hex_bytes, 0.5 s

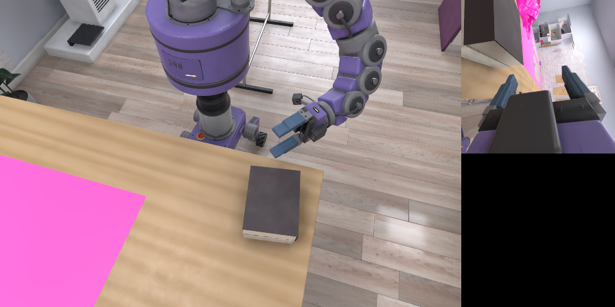R 81 595 376, -85 3 -53, 0 -100 -5, 94. Base. Camera 725, -5 86 50, 100 6 0

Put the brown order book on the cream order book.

679A636B980080080000F800800800
